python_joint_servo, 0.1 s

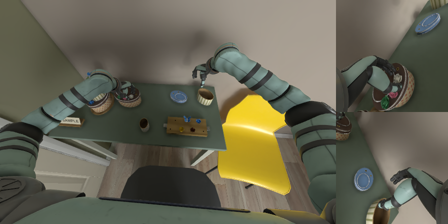R joints 65 44 -46 95 78 -85 55, 582 -114 172, 1 0 -100, 90 43 0, 60, tips 13 3 105, 18 75 105, 3 76 105. L joints 39 57 -34 106 70 -76 51, 532 249 95, 0 0 -100, -96 28 0, 32, tips 13 -17 104, 20 -62 105, 5 -61 105. Torso joints 256. Base. Head 4 51. Camera 127 6 569, 54 4 -84, 7 -100 -1
right.servo_j([1.127, 0.776, -0.799, 1.659, 1.356, -1.480, 0.967])
right.gripper.move(0.060)
right.move_thumb(0.013, 0.003, 0.105)
right.move_index(0.018, 0.075, 0.105)
right.move_middle(0.003, 0.076, 0.105)
left.servo_j([0.685, 1.001, -0.587, 1.852, 1.217, -1.333, 0.897])
left.gripper.move(0.032)
left.move_thumb(0.013, -0.017, 0.104)
left.move_index(0.020, -0.062, 0.105)
left.move_middle(0.005, -0.061, 0.105)
torso.move(0.256)
base.move(0.000, 0.000, 0.000)
head.move(0.069, 0.882)

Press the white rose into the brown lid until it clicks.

right.gripper.move(0.061)
right.move_thumb(0.014, 0.003, 0.105)
right.move_index(0.017, 0.075, 0.105)
right.move_middle(0.004, 0.075, 0.105)
left.servo_j([0.716, 1.018, -0.580, 1.862, 1.260, -1.367, 0.913])
left.move_index(0.020, -0.061, 0.105)
